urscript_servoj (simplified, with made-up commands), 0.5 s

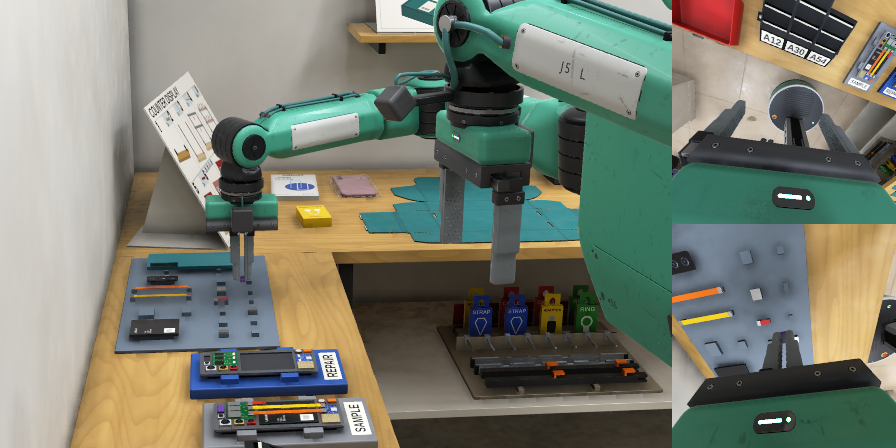R joints 85 79 -89 98 89 -86 118, 521 -539 66, 0 1 -100, -99 16 0, 7. L joints 126 48 -95 116 121 -100 69, 449 202 333, 0 0 -100, 0 -100 0, 110. Torso joints 548. Camera 845 1102 649, -27 -92 -29, -96 28 1
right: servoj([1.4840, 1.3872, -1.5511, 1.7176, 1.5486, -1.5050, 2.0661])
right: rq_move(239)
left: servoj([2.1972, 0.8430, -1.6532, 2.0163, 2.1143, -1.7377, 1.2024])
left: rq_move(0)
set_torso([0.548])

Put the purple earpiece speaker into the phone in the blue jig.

right: servoj([1.4641, 1.1745, -1.5148, 1.7498, 1.5260, -1.5316, 2.3105])
right: rq_move(245)
left: servoj([2.1974, 0.8437, -1.6530, 2.0182, 2.1147, -1.7369, 1.2035])
